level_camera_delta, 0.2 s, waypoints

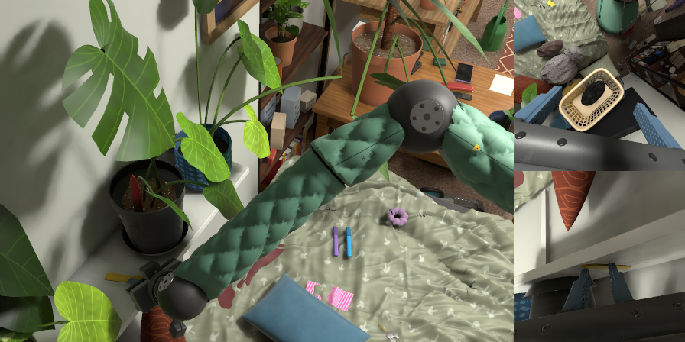R -233 954 624, -52 63 58, -74 0 -67, 28. L 319 641 155, 0 100 0, 28 0 -96, 110. Camera 2160, 0 71 70, 100 -1 0

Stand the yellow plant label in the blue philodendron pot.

R498500495501493501500 L500500500
